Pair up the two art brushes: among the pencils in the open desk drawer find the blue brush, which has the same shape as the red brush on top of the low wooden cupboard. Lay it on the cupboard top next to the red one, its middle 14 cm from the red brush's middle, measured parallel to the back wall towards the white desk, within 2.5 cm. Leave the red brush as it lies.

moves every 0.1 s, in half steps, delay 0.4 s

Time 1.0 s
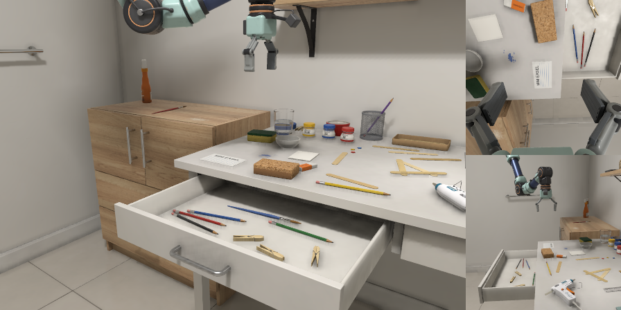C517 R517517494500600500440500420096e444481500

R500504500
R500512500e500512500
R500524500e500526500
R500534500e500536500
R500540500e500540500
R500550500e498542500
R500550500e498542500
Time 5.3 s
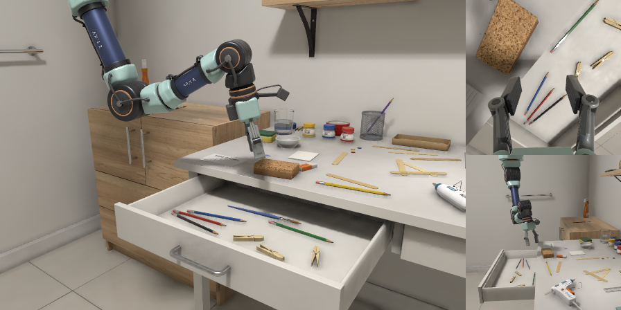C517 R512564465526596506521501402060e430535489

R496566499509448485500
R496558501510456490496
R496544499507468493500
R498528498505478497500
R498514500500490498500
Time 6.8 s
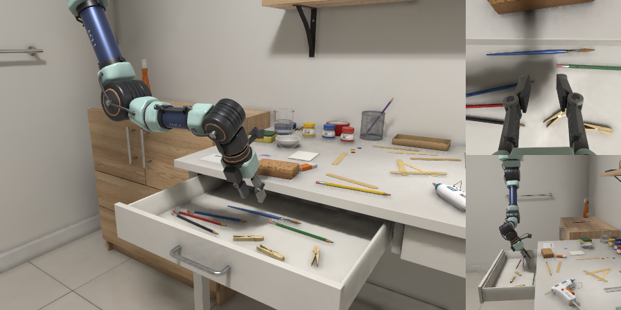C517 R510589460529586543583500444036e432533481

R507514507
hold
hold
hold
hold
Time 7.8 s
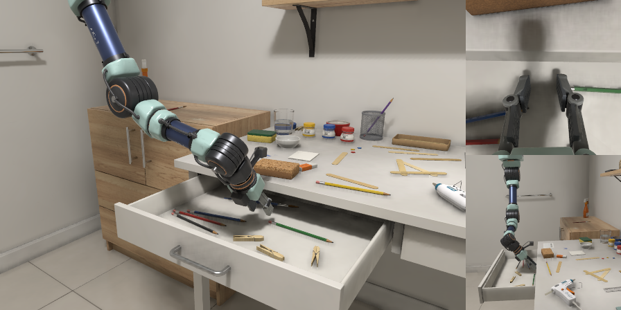C517 R515601466536577554583500444036e436530478

R431492468483502513500
R417488457479502514496
R404486448476502518500
R393486446474502519500
R393486446474502519500
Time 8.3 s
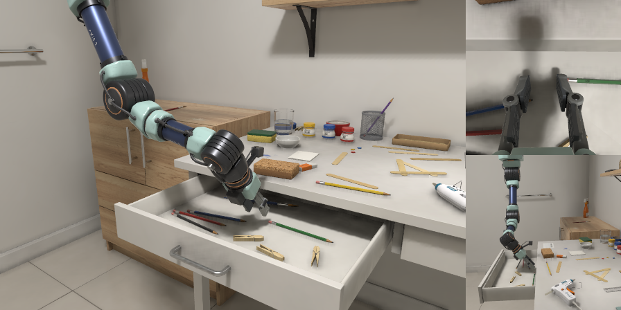C517 R510600464534580550583500444034e432533480

R393486444473502521496
R402488448475502522500
R417490457478502518500
R439492467483502513500
R460496478490500510500
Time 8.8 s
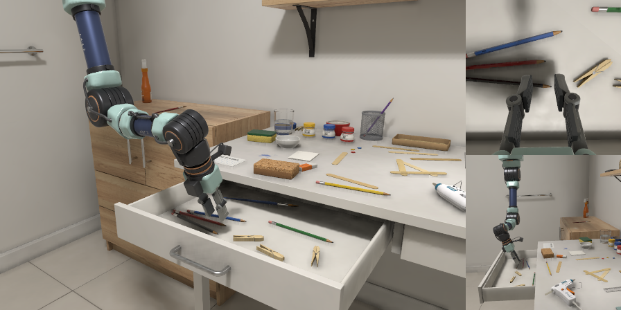C517 R484596450522593529581499441030e417538488

R480498488
hold
hold
hold
hold
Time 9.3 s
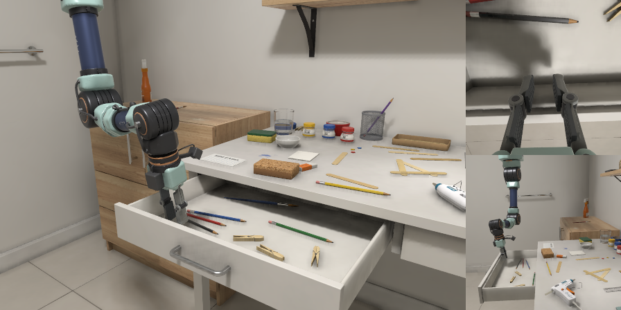C517 R464594440509599512580500440026e410540492

R497500495
R495500493
R494500491
R494500491
R494500491
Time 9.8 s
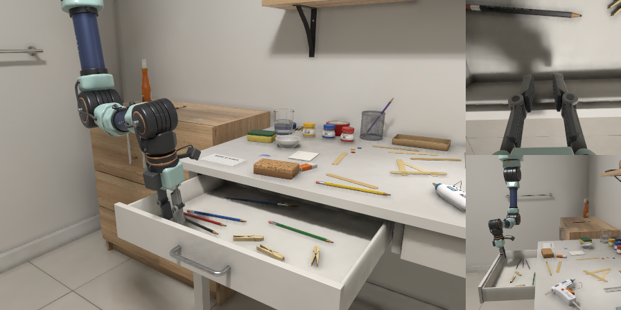C517 R463593439508599512580500440026e410540492

R494500491
R490500488
R487500483
R485500481
R485500481
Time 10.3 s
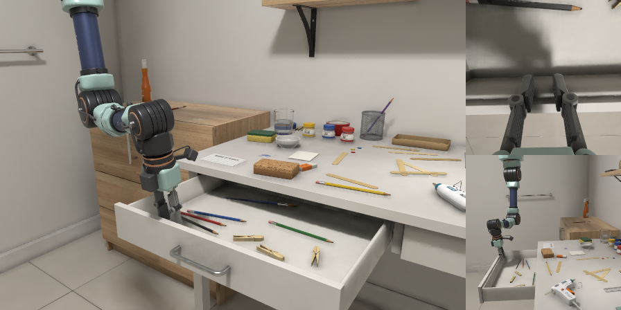C517 R462593438509599512580500440026e411540491

R487500483
R487500483
R485500483
R485500481
R485500481
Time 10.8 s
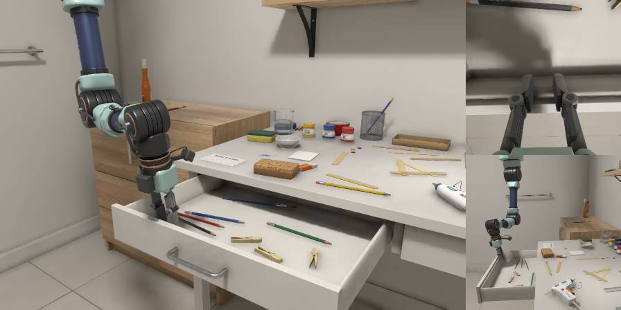C517 R460593436509599513580500440026e411540491

R485500481
R485500483
R485500483
R485500483
R485500481
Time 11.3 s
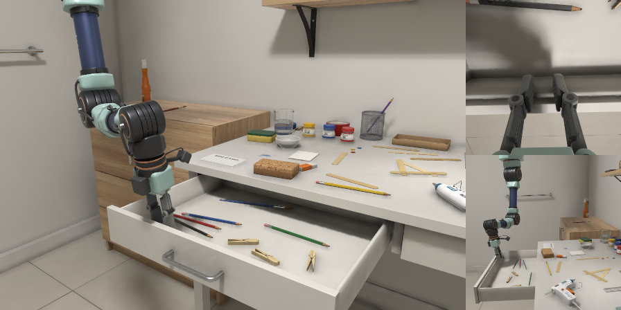C517 R458593433509599513580500440026e411539489

R485500481
R482500478
R482500476
R490500490500500500500
R492500490496500501500
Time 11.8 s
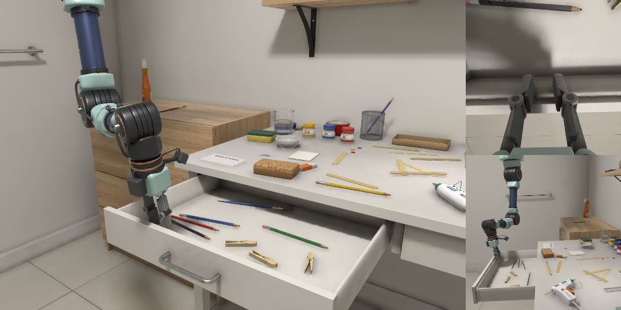C517 R457593432509599513580500440026e411539488

R492500490495500503500
R490500488
hold
hold
R494500491
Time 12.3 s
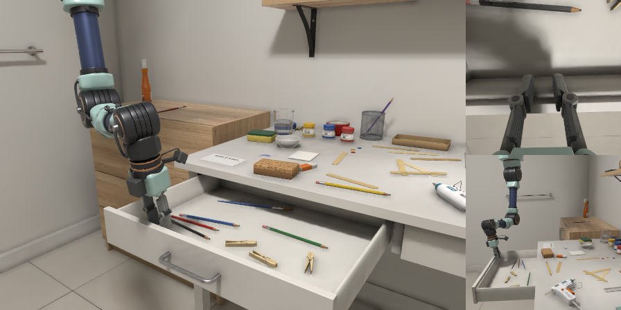C517 R457593432510599513580500440026e411539488

R505502505500500498500
R524504523507498493503
R549508553517496487500
R567510573524496482504
R577510585531496480500
R582510588533496478500
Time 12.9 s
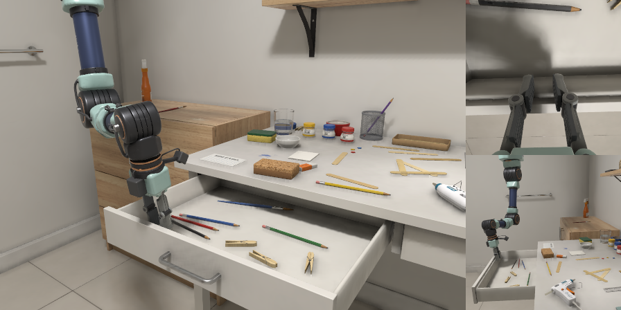C517 R457594432510599513580500440026e411539489

R584510588533494476500
R583512592533494476504
R582512590533496478500
R582512590533496476500
R574510578531496480500
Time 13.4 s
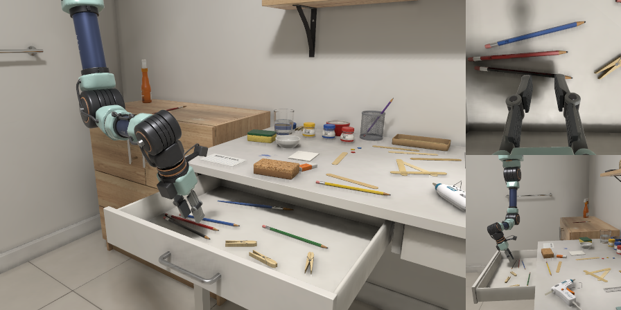C517 R478597453526589538583501444031e414539489

R563510570528498483500
R549508551521500486500
R532506535514500491500
R515502515507500495500
R505500505
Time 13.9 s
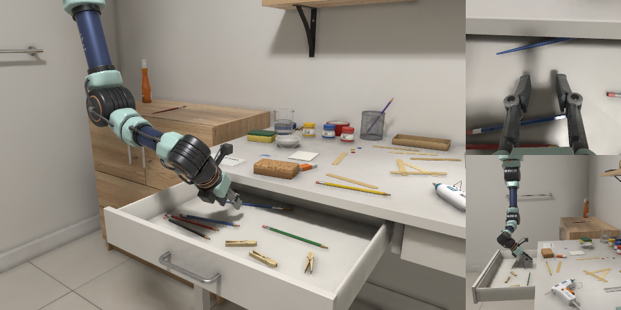C517 R497600475537570561585501448035e420538487

hold
hold
R506504509500500498500
R513506519503500496500
R514508521
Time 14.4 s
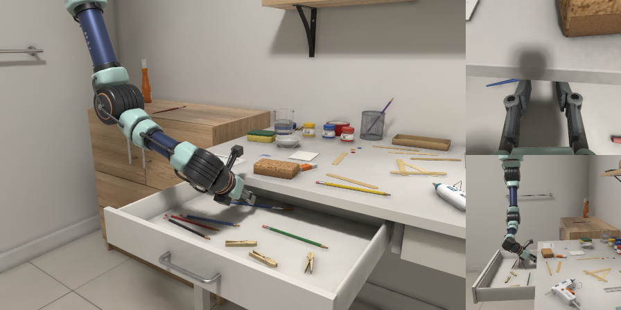C517 R505601483541559569586501449035e425536485

R513508519504500499500
R514506523505500497500
R516504524505500497500
R511504518
R508504512498500502500
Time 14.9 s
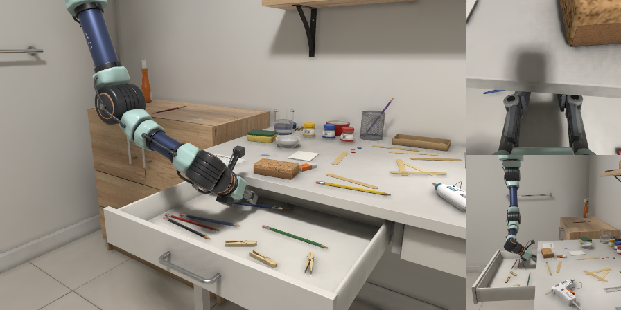C517 R507603486542558570586500449035e427536485

R505508507496500501500
R503508505496500501500
R500506500495500503500
R498506500495500503500
R497506495495500503500
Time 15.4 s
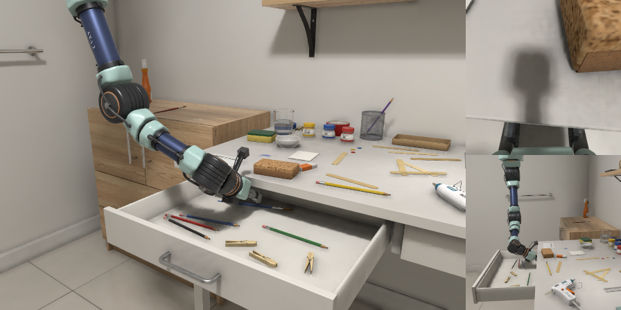C517 R510604491542556571586500449035e428535486

R493508493495500503500
R482508486491500506500
R468506477484498511500
R453510470481494515500
R447510467481490515500
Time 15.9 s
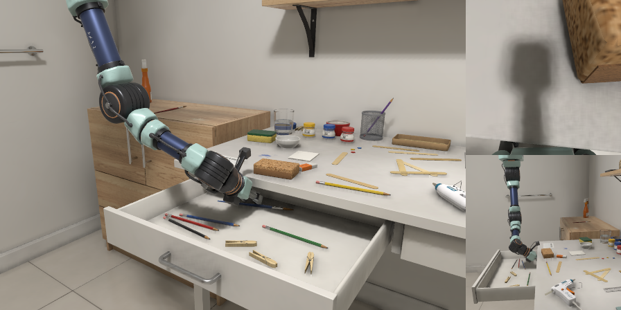C517 R511605492541560569586500449034e428535487

R447510461483484513500
R446508456485480511500
R448506455490478508500
R454502456493478505500
R469500463495480505500
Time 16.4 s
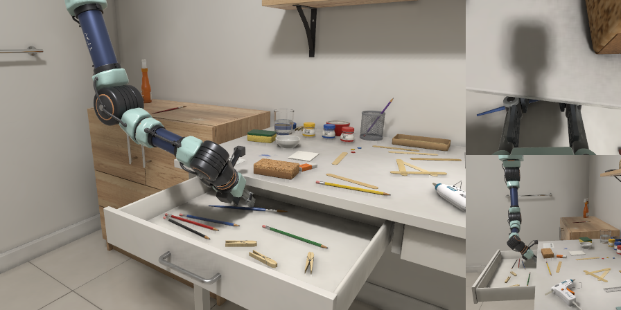C517 R503605486534571562588498453035e423537489

R476500475497486504500
R486490487498494502500
R495476497
R498462500
R497458495
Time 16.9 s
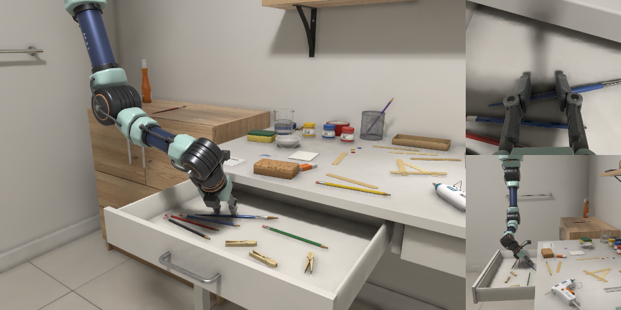C517 R491605475518578560596499471035e424537485

R497474495
hold
hold
hold
R488488487495502503500
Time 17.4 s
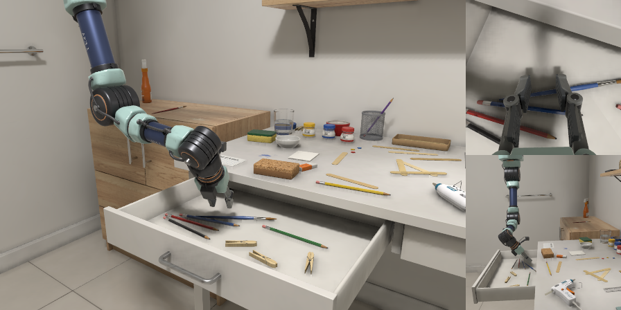C517 R489597472516579559596499474035e422537486

R473476470489508504500
R458464453480512506500
R449456441476516507500
R440454431476518509500
R432456421475520511500
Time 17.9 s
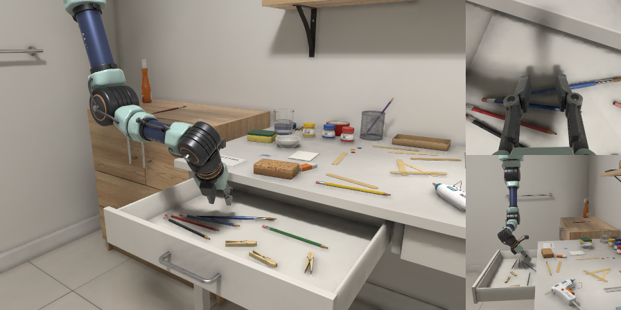C517 R488595470516581557596500472035e420538487

R429462414477518512500
R428470412479518512500
R427480408481518513500
R425490407484516511500
R425496407485514511500
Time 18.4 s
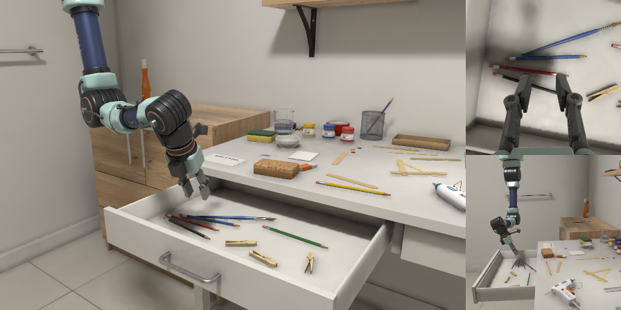C517 R473584454518591537591499458035e413539490

R428502410488514510500
R448528434490510508500
R469554461493506507500
R488562487
R502554500
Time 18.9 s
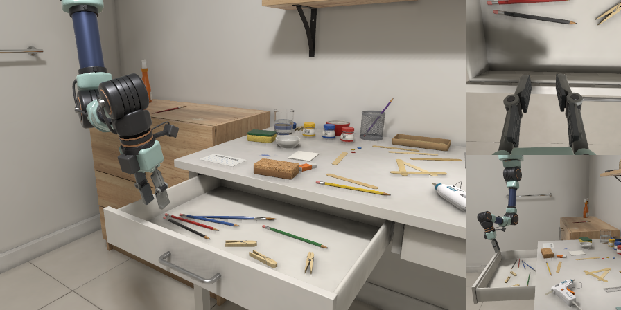C517 R451579427513597518582500443035e411538483

R510536512
R513516517
R513506519
R513502517
R513500517
